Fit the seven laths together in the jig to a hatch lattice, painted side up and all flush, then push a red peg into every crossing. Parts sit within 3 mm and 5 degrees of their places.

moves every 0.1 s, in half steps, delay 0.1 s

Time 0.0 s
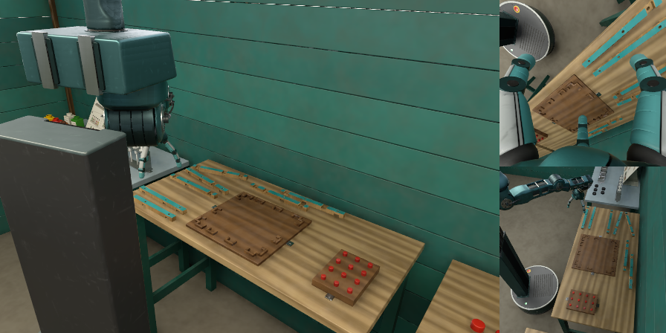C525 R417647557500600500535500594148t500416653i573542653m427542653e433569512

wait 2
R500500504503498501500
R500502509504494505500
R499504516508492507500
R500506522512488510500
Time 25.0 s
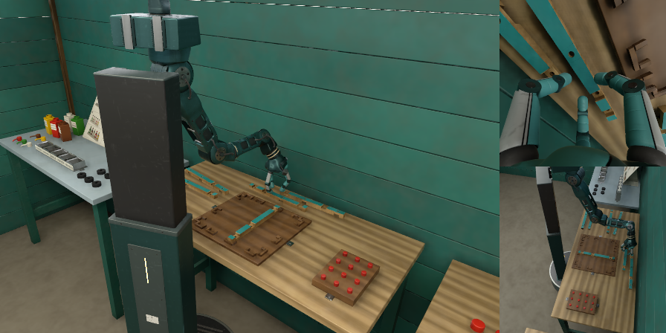C525 R531700615500600499401500516038t500473652i524514652m476514652e468636570

R500524500t500505500i496498500m504498500
R500516500t500505500i496498500m504498500
Rt500505500i499500500m504498500
R500502500t500505500m504498500
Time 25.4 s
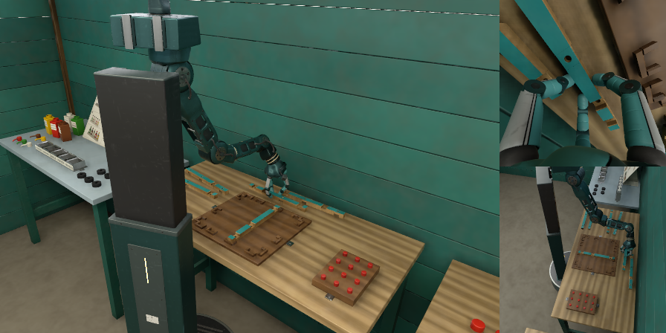C525 R531704614500600499401500516031t500478652i522513653m480512652e468636571

Rt500506500m499500500
Rt500507497i488493495m509495496
Rt500513492i477487488m518490489
Rt500519488i469483481m525485483
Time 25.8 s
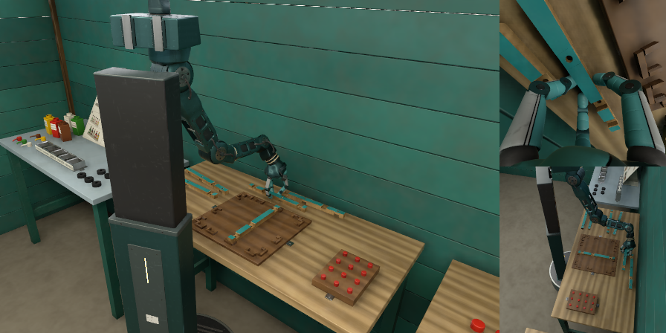C525 R531704614500600499401500516026t500482653i522513653m482510652e468636571

Rt500515492i472484484m518490489
Rt500508496i478487489m512493494
hold
hold
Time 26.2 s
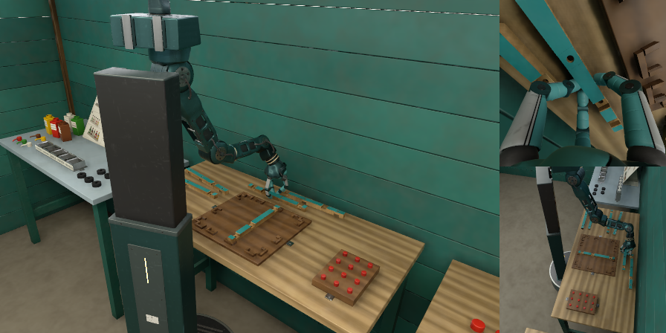C525 R531705614500600499401500516017t500488649i523513653m489506648e468636571

R500478500
R499456498
R497442493
R489440481
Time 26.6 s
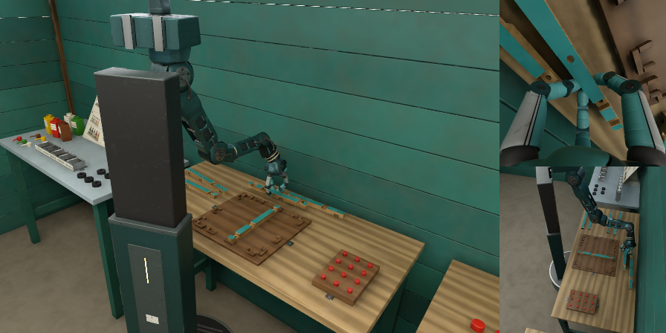C525 R531700614500600499401500516017t500488649i523513653m489506649e468636570

R474448455501500502500t500507496i476486487m511494493
R458464427t500509495i473485485m513492491
R446482408t500511494i471483483m516491489
R442494399t500512493i470482482m517490488
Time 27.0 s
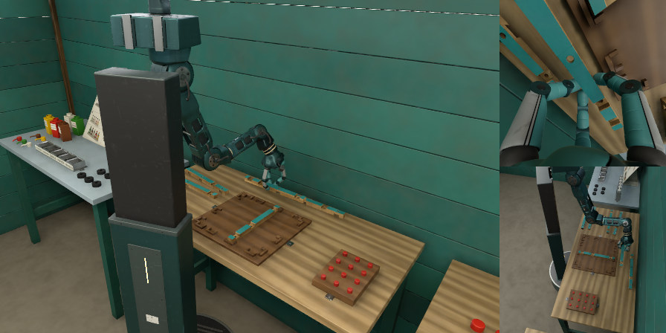C525 R526689606500600500401500516017t500488649i523513653m490506649e461641562

R440500396
R440502396
R441500397
R441500397
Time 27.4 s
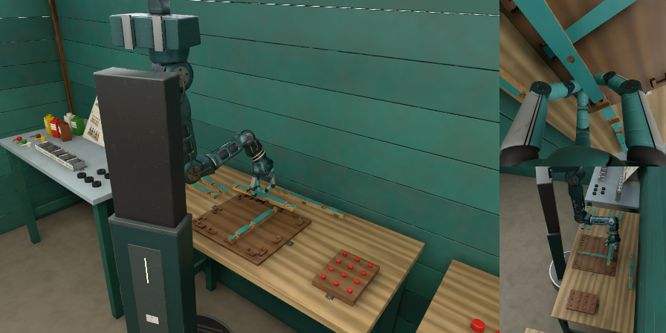C525 R513689584500600500401500516016t500490648i524514653m490506648e446646546

R442502399
R445508405
R459526429
R475540459
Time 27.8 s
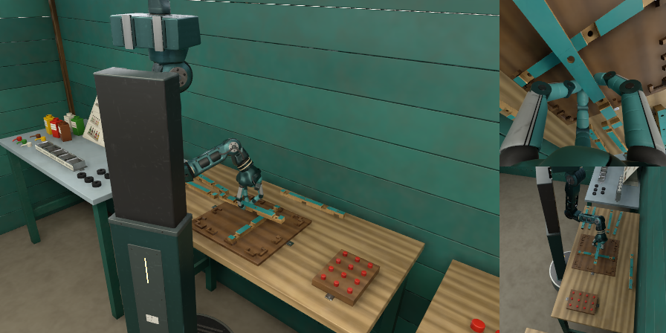C525 R500690560500600500401500516015t500490648i524514653m491505648e423644534

R491532482
Rt500504498i476486488m509495494
hold
hold
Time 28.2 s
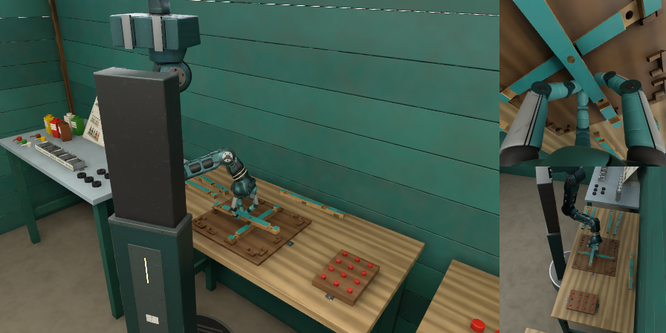C525 R498695557500600500401500516015t500490648i524514653m491505648e420643533

hold
R500504500500502500500
R500508500502502504500
R501512502504500505500
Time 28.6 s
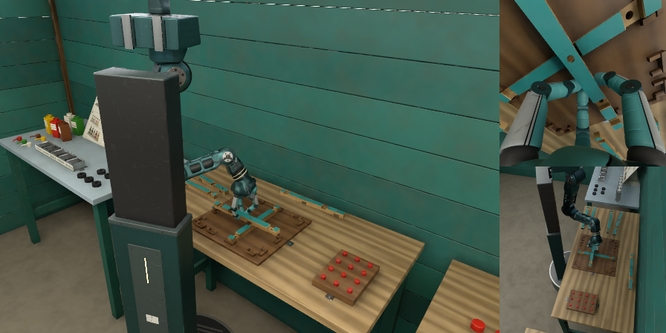C525 R498696557499600500401499517016t500490648i524514653m490506648e421643533

R503512501504500503500
R502510499502500504500
R500510500501500502500
R497512499
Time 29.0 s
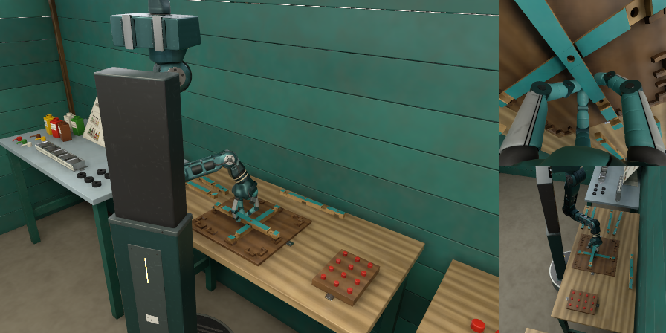C525 R498698557497600502402496517016t500490648i524514653m490506648e421643534

R497512499
R500512500
R500512500
R500510500
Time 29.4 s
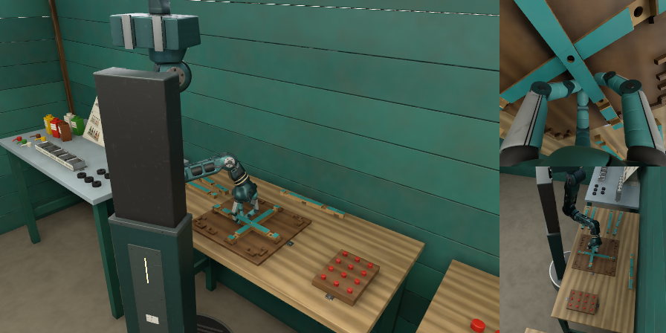C525 R498700557496600502402496517016t500490648i524514654m490506648e421643534

R500510500
R500508500
R500500500t500506496i474485486m511494492
Rt500508495i471484484m513492491
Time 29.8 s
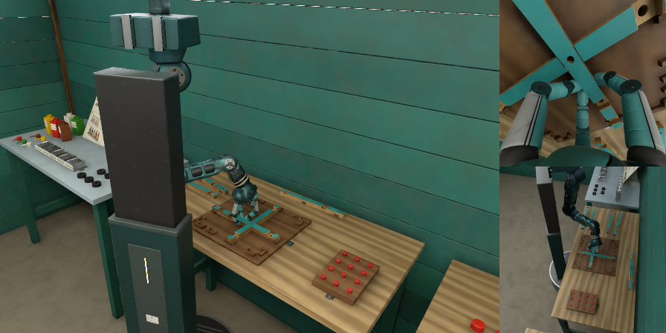C525 R498702557497600502402496517016t500490648i524514653m491505648e421643534

hold
hold
hold
hold
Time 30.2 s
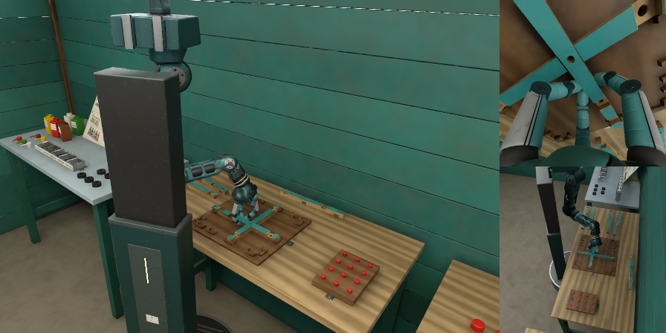C525 R498702557496600502402496517015t500490648i524514653m491505648e421643534

Ri472484485m512493492
Rt500504498i476486488m508495494
hold
R500504500m508495495
R500508500
R500508500t500505497i475486487m510494494
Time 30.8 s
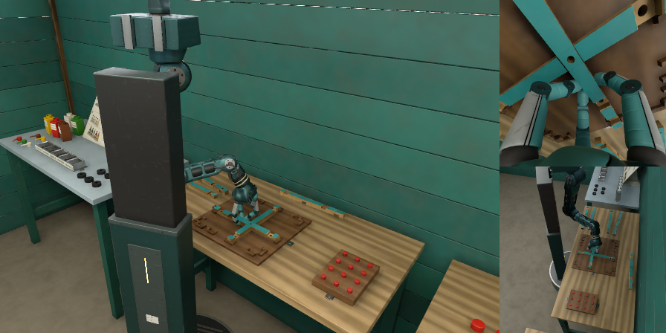C525 R498702557497600502402496517016t500490648i524514653m490505648e421643534

Rt500507496i473484485m512493492
Rt500509495i470483483m514492490
Rt500510494i469482482m515491489
Rt500510495
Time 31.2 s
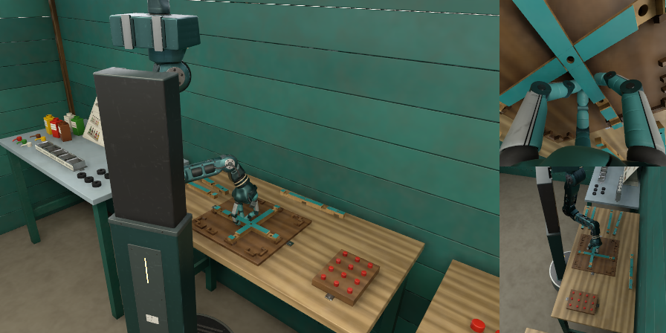C525 R498702557496600502402496517015t500490647i524514653m491505648e421643534

R497508499t500506496i473484485m512493492
R496508497t500494501i485491493m500500499
R496508495t500482504i499499498m486508504
R495508494t500479505i503502500m482510505
Rt500480504i504503500m481511505
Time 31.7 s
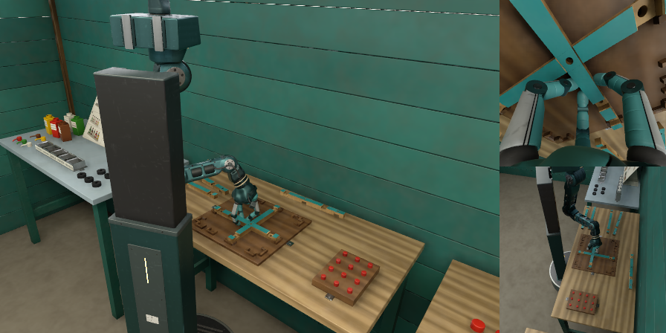C525 R498702557496600502402496517026t500480650i523513652m485509649e421643534

R496502497t500486503i506503501m487507502
Rt500488503i505503501m496502501
R501504497t500490503i504502501m501500500
R503490496t500495501i501500500m502499499
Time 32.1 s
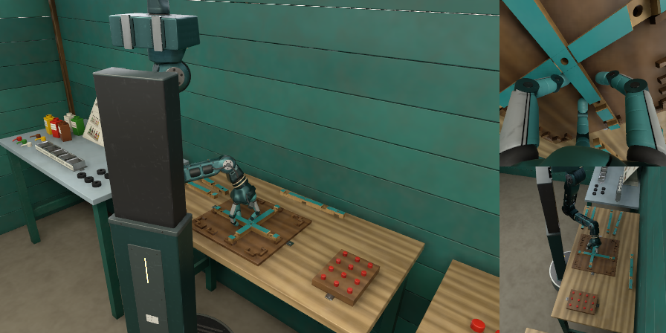C525 R496702556497600502401497517047t500470651i527516652m470517653e420643534

R503470496t500501500i494497499m506496498
R501446506498500501500t500508498i489494497m510494497
R496426520498496501500t500512497i487493496m511493496
R479432548498486501500t500498501i503502501m497502501
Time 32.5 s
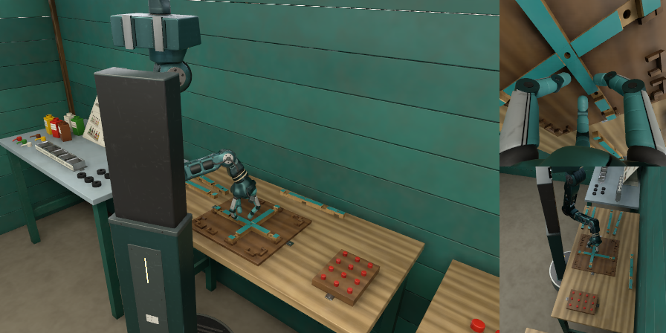C525 R496692558497600501401497516031t500474651i520511650m480512650e421643533

R454456580498474501500
R436482598498464501500t500493502i509505503
R429498601501460502500
R421506603501460502500
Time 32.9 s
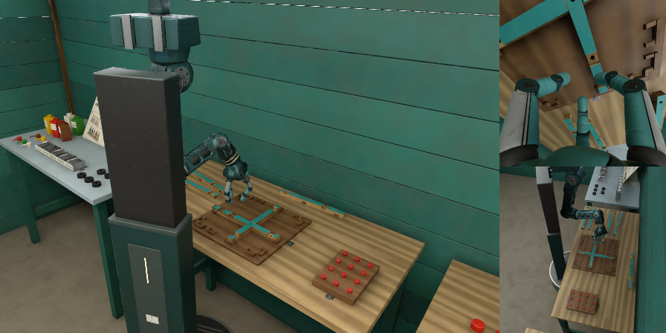C525 R487686574497600499400497496044t500469652i526515652m474515652e425643528

R414506602500458500500
R409506602502456499500
R409506600503454501500
R407506601503452501500
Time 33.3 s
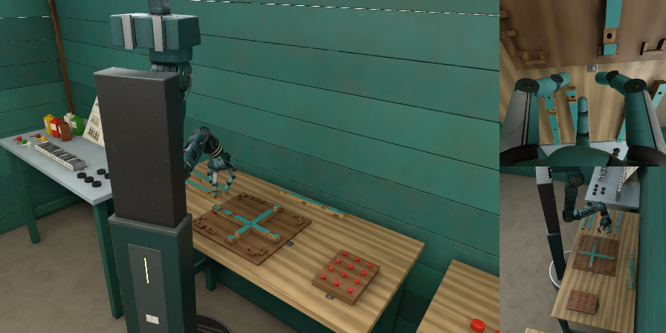C525 R466687597499600498408498462045t500469652i527515653m473515652e438645529

R404506600503450501500
R406512599503450501500
R408518598503450501500
R424532581503458501500
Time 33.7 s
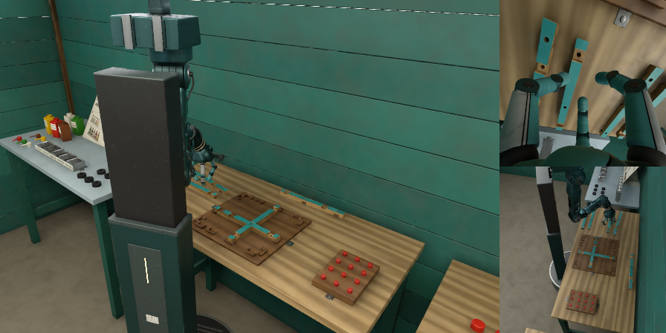C525 R449689615500600499424499435045t500469652i527516653m473515652e441646539

R451552555503470501500
R474548528503484501500
R489524510
hold
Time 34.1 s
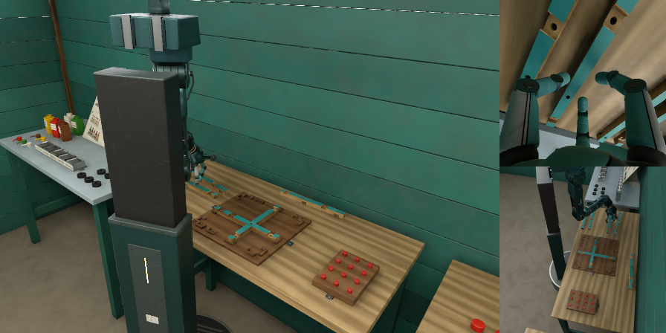C525 R439697626501600500437500422046t500469652i527516653m473515652e439646547

R502502499
Ri499500500
R501512502t500505500i496497500m503498500
R501528502
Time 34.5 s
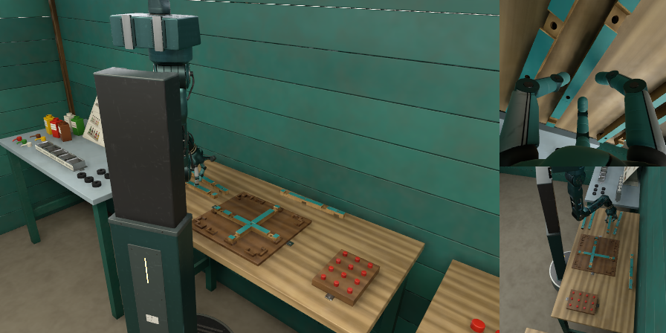C525 R440698626500600500437500422045t500469652i527515653m473515652e439646547

R502534499t500505500i496497500m504498500
R502530499501498502500t500505500i495497500m504498500
R500518500t500505500
R500508500500500500500t500505500i495497500m504498500
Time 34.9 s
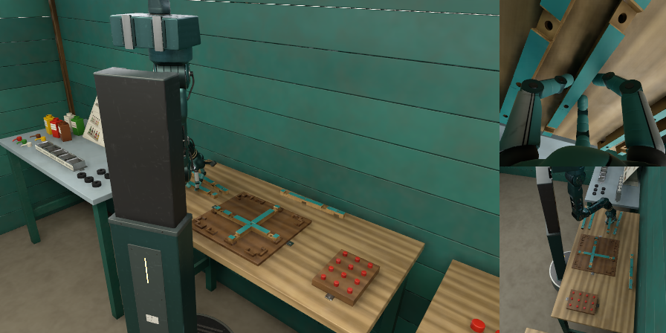C525 R440704626500600500438500422034t500475652i521512653m477513652e440646547

Rt500499500i500500499
Ri500500499m504498500
Rm504498500
Rm504498500
Rm505497500
Rm505497500
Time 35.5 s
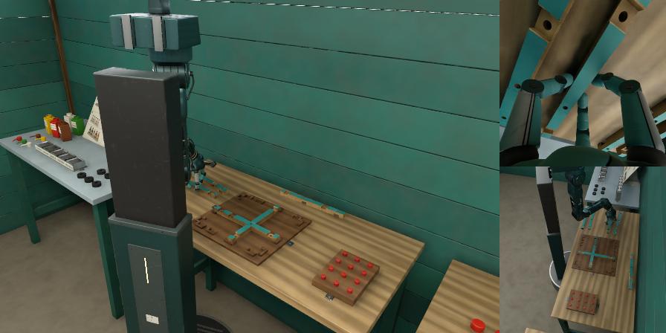C525 R440705626500600500438500422031t500474653i520512652m481511653e440646547

Rm505497500
Rt500502499m502499499
Rt500511496i489494495m512493493
Rt500519492i480488489m521488486
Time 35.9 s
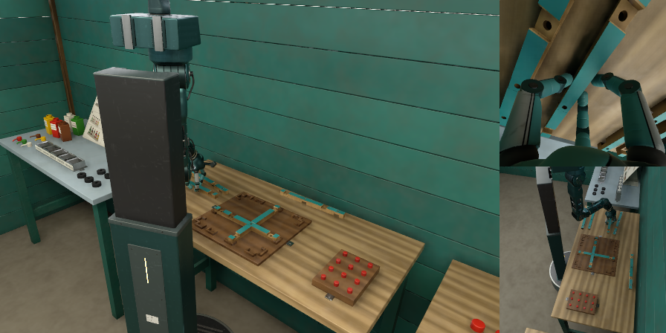C525 R440705626500600500438500422029t500473653i520512652m484509654e440646547

Rt500522490i477486486m525486483
Rt500511496i493496497m510494495
Rt500501500i507504504m495503503
Rt500501500i510506504m493504503
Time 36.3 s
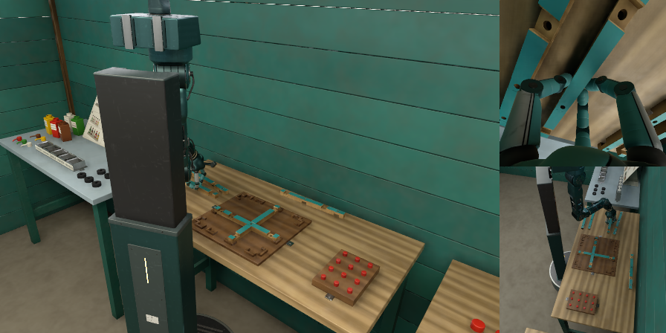C525 R440705626500600500438500422017t500473653i510506648m490506650e440646547

Rt500500499i510506503m493504502
Rt500499499i507504501m495503501
Rt500497499i505503500m496503500
Rt500494500i506504501m490506500
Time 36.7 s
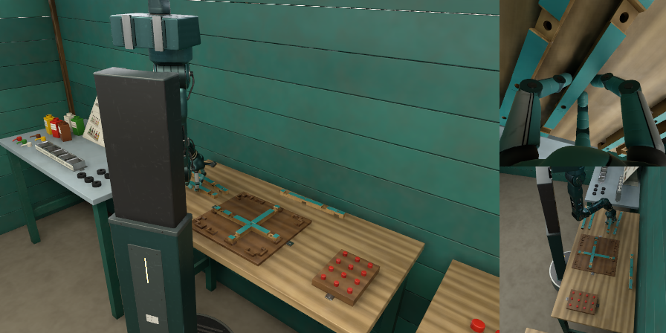C525 R440705626500600500438500422030t500472653i520512651m483510652e440646547

Rt500496500m490506500
Rt500499500
Rm497502500
R500490500i501501500
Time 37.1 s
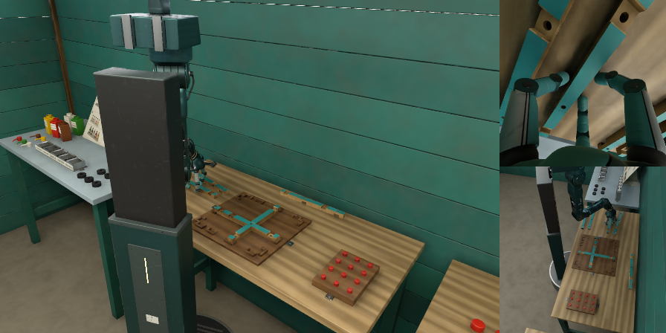C525 R440705626500600500438500422045t500467652i526515652m474515653e440646547

R500476500t500501500
R500464500
R500458500
R500466500
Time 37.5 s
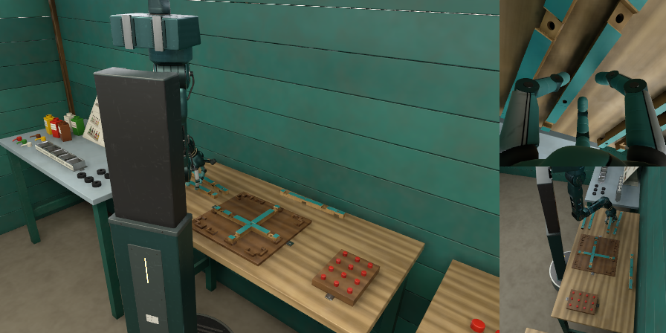C525 R440700626500600500438500422046t500469652i527515652m473516653e440646547

hold
hold
R500502500
R501514502500504500500t500505500i496498500m505497500
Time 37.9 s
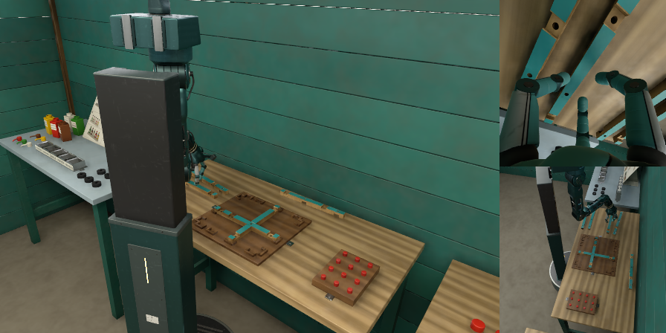C525 R440696626500600500438500422046t500469652i527516652m473516653e440646547

R504528505500506500500
R504534505t500505500i496498500
R501532502t500505500i496498500m505497500
R500524500t500505500i496498500m505497500
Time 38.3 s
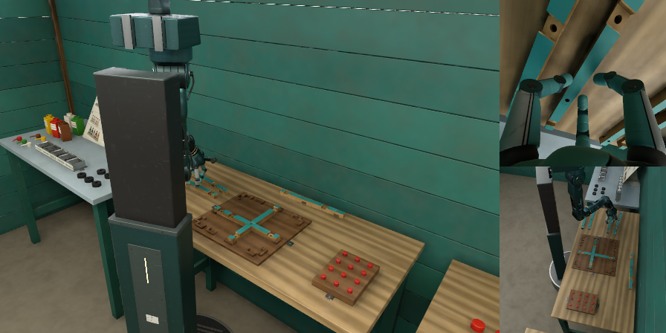C525 R440701626500600500436500424036t500474652i523513652m478513653e439646548

R499516498t500505500i496498500
Rt500499500i496498500m500500499
Ri496498500
R500502500i496497500m499501500
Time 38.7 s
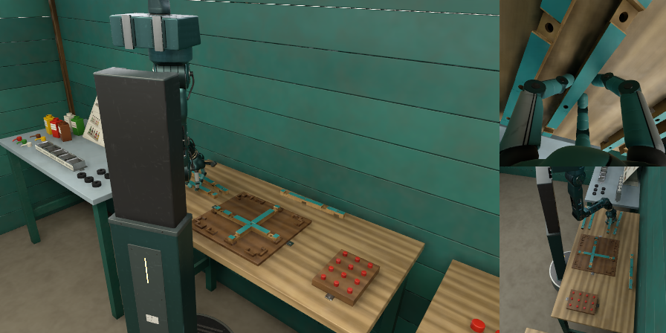C525 R440704626500600500436500423030t500476653i520512653m480511653e439646548

Ri495497500
Ri495497500
Rt500506498i494497497m505497498
Rt500515494i485491491m516491492
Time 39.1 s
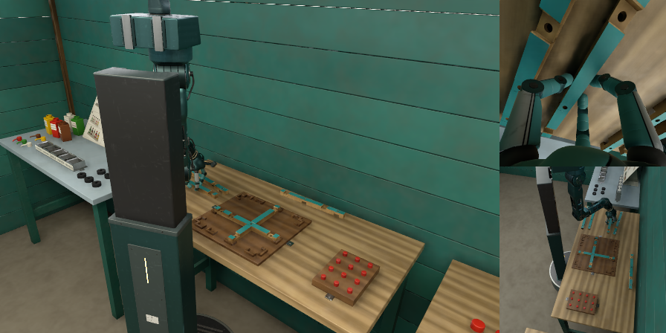C525 R440704626500600500436500424030t500474653i517510653m479512653e439646548

Rt500522490i477487484m524486486
R500500500t500524488i477487484m522487486
Ri481488487m516490490
R500496500t500525488i485490489m512492492
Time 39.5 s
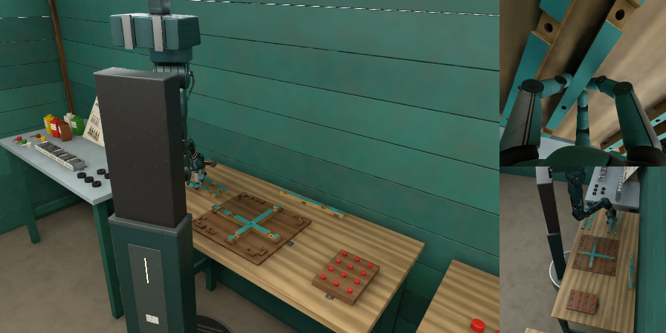C525 R440704626500600500436500423018t500473653i510506649m489506648e439646548

R500478500i487490490m509493493
R500460500i487490491m509493494
R500448500i488489491m508492494
R500446500i488488491m508491494
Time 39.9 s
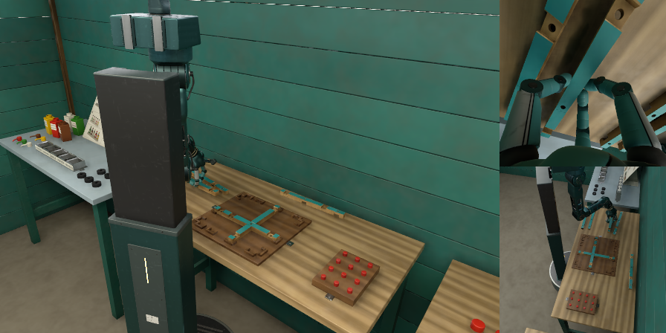C525 R440699626500600500436500424016t500473653i509505649m490506648e439646548

R500442500i489488491m507491495
R500444500i489487491m507490495
R500464500i490487491m506490494
Rt500526487i490486491m506489494
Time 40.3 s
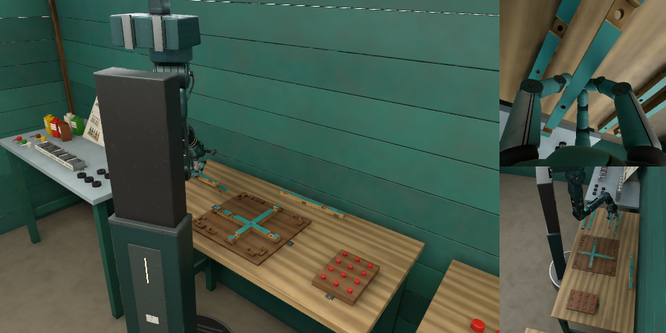C525 R440688626500600500436500423016t500473653i509505649m490506648e439646549

Ri491486491m505489494
Rt500527487i491486491m505489495
Ri492485491m504489495
Ri492485492m504489495 B497500494
Ri492485492m503489496 B492500484
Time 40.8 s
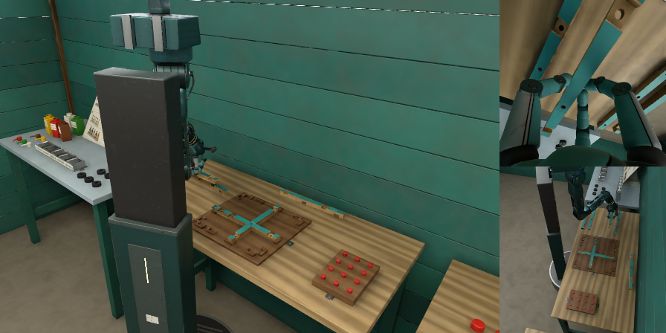C525 R440687626500600500436500423016t500473653i509505649m490506648e439645550

Ri493485492m503489496 B485500471
Ri493484492m502489496 B480501459
R502496495t500527486i494484492m502488496 B475501448
Ri494484492m501488496 B470502440
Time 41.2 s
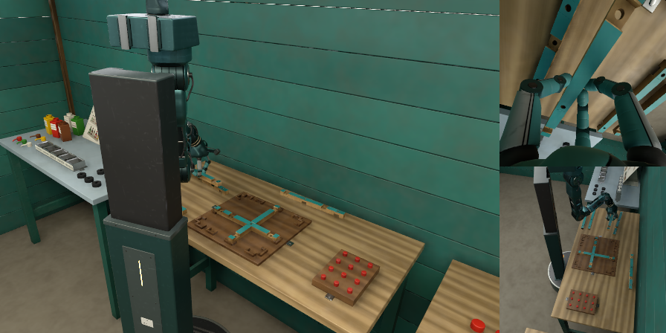C525 R448687619500600500429500430016t500473653i509505649m490506648e440645541

Ri495484492m501488496 B466502433
Ri495484493m500488497 B463502428
Rt500528486i495484493m500488497 B461503424
R499500498500502500500i495484493m500487497 B460503420
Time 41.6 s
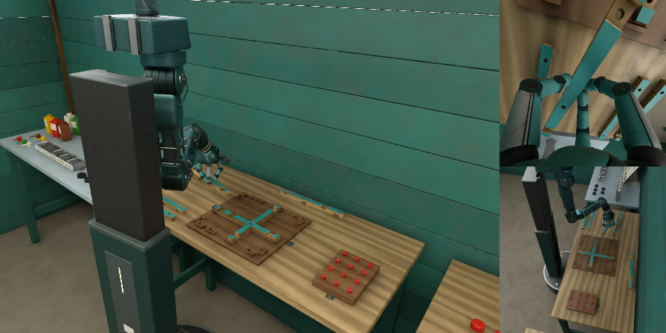C525 R461687604500600500418500443016t500473652i509505649m490506648e439645530

Ri495484493m500487497 B461503420
Ri495484493m499487497 B461503423
Ri495484493m499487497 B463503427
Ri495484493m499487497 B465502432
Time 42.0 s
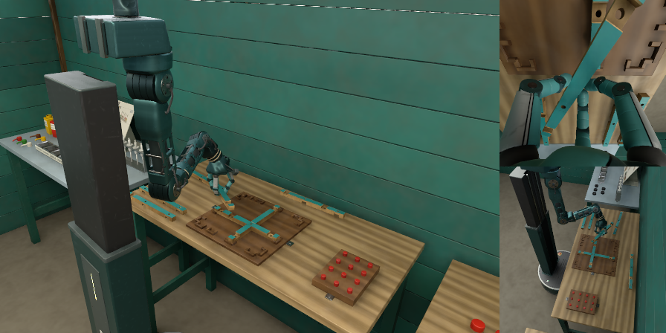C525 R473687579500600500406500465016t500473652i509505649m490506648e434645513

Ri495484493m499487497 B469502440
Ri495484494m499487497 B474502448
Ri495484493m499487497 B479501457
R502500504i495484493m499487497 B484501469
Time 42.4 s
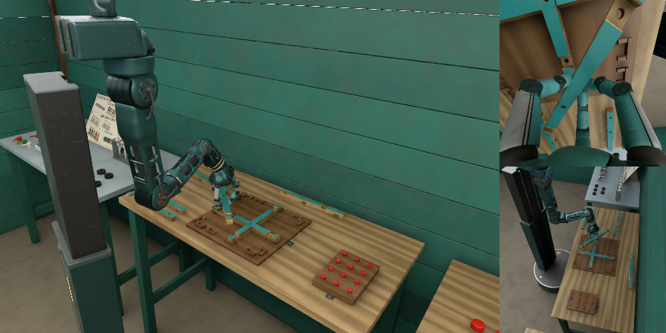C525 R477687559500600500401500483016t500473652i509505649m490506648e428645501

Ri495484493m499487497 B490501480
R500500504500498500500i495484493m499487497
Ri495484493m499487497
Ri495484493m499487497
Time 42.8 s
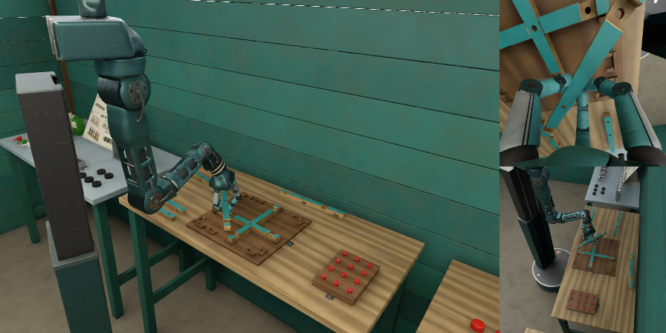C525 R478686552500600500401500488016t500473652i509505649m490506648e425645497

Ri495484493m499487497
Ri495484493m499487497
Ri495484493m499487497
Ri495484493m499487497
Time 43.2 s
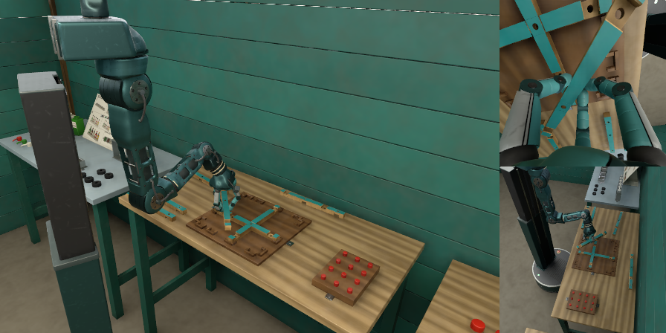C525 R478687552500600500401500488016t500473652i509505649m490506648e425645497

R500500500i495484493m499487497
Ri495484493m499487497
Ri495484493m499487497
Ri495484493m499487497
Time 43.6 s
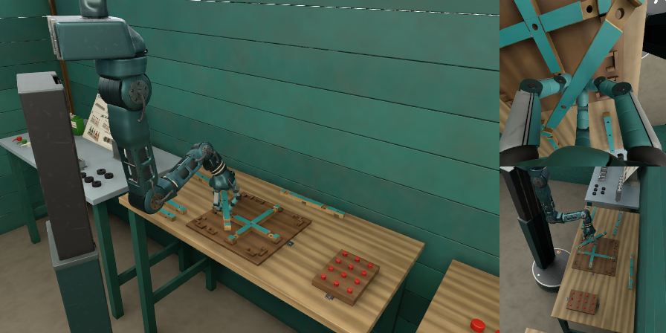C525 R478687552500600500401500488016t500473652i509505649m490506648e425645497

R507498510502510499500i495484493m499487497 B500500500
R522500527502528499500i495484493m499487497
R536500547502546499500i495484493m499487497
R548500561503560501500i495484493m499487497
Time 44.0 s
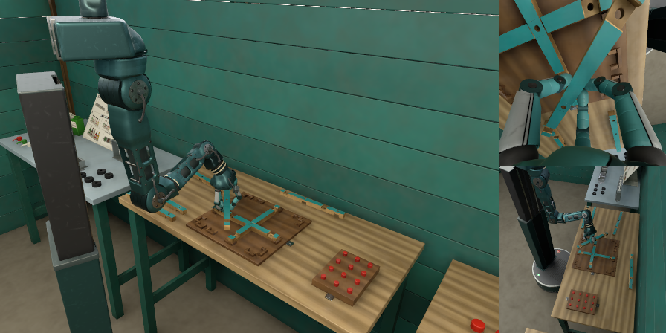C525 R480687554500600501400500498016t500473652i509505649m490506648e427645500

R551498569504566500500i495484493m499487497
R550498567504568500500i495484493m499487497
R542498560503568501500i495484493m499487497
R537498553504568500500i495484493m499487497
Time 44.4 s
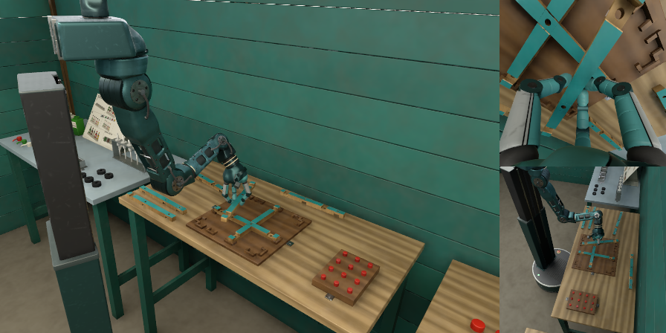C525 R490687568500600503410499543016t500473652i509505649m490506648e439639519

R531498550504566500500i495484494m499487497
R525500543506564499500i495484494m499487497
R520500537506564499500i495484493m499487497
R515500531506564499500i495484493m499487497
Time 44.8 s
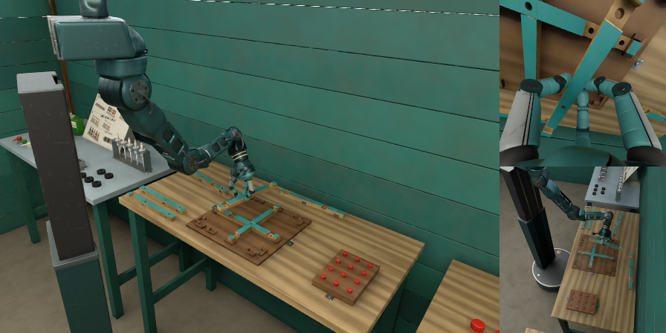C525 R497687579502600506440497580016t500473652i509505649m490506648e449628534

R510498526509564500500i495484493m499487497
R508498521509562500500i495484493m499487497
R504500518509564500500i495484493m499487497
R502500517509564500500i495484493m499487497
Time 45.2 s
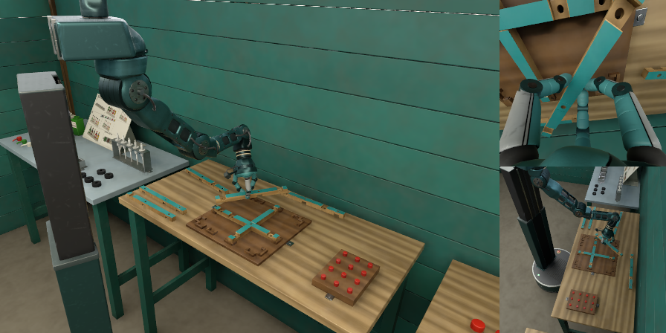C525 R500687585506599509483492598016t500473652i509505649m490506648e456618543

R500500513508566503500i495484493m499487497
R499498512509566505500i495484493m499487497
R496498511509568505500i495484493m499487497
R495498509507568505500i495484493m499487497
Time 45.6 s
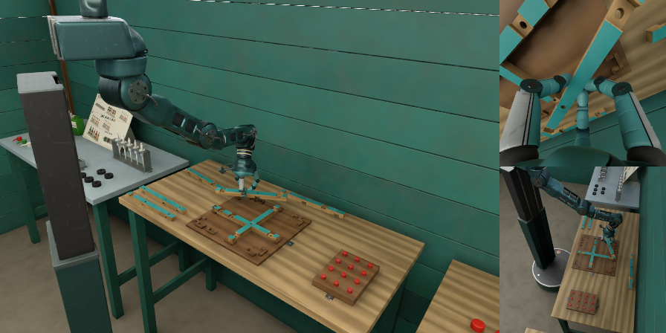C525 R500687588510599511530486594016t500473652i509505649m490506648e462610547

R495498507507568505500i495484493m499487497
R492496506505566506500i495484493m499487497
R489500501503566507500i495484493m499487497
R489498501502568508500i495484493m499487497
